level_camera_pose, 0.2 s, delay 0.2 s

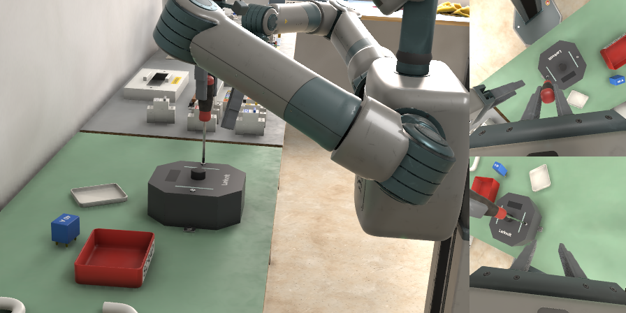R 9 532 1684, -25 91 -32, -10 31 95, 58. L -42 426 1567, 0 100 0, -52 0 -85, 28. Base. Camera 1512, 2 34 94, 100 -5 0
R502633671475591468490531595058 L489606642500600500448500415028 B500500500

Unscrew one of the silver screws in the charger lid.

L489607642500600500550500414000
